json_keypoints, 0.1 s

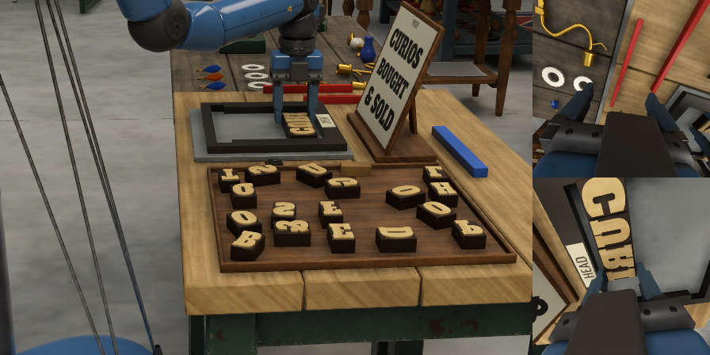R 488 21 32, 0 0 -100, -99 13 0, 54. L 570 275 82, 0 0 -100, 0 -100 0, 94. Base. Camera 39 -1546 536, 23 90 -36, 97 -24 2
{"right": {"points": [488.1, 21.0, 152.1, 524.7, 16.2, 32.1, 451.5, 25.9, 32.1]}, "left": {"points": [570.2, 274.6, 201.7, 570.2, 217.6, 81.7, 570.2, 331.6, 81.7]}, "base": [0.0, 0.0, 0.000]}

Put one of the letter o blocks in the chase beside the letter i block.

{"right": {"points": [488.5, 18.8, 177.8, 525.0, 14.1, 57.8, 451.8, 23.7, 57.8]}, "left": {"points": [570.1, 274.4, 201.9, 570.1, 217.4, 81.9, 570.1, 331.4, 81.9]}, "base": [0.1, 0.0, 0.000]}
